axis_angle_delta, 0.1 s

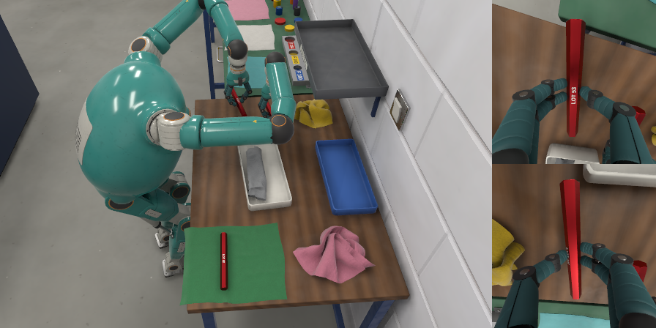R 491 -91 50, -1 0 -100, -99 13 1, 16, tips 0 -17 145, 12 16 147, -12 16 147. L 396 37 50, -2 1 -100, 100 -8 -2, 17, tips 0 17 144, 12 -17 146, -12 -17 146. Base. Camera -20 -1159 1045, 24 63 -74, 93 -36 -1

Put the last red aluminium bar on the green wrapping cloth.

right position: -0.8 -1.1 1.3; rotation: 0.00 0.00 1.00 2.0; gripper: 0.2; thumb: 0.0 1.7 -0.7; index: 0.0 -1.3 -0.5; middle: 0.0 -1.4 -0.5
left position: 1.6 1.7 1.3; rotation: 0.00 0.00 1.00 1.0; gripper: 0.2; thumb: 0.0 -1.3 -0.5; index: 0.0 1.0 -0.3; middle: 0.0 1.1 -0.3
base: 0.0 0.0 0.0
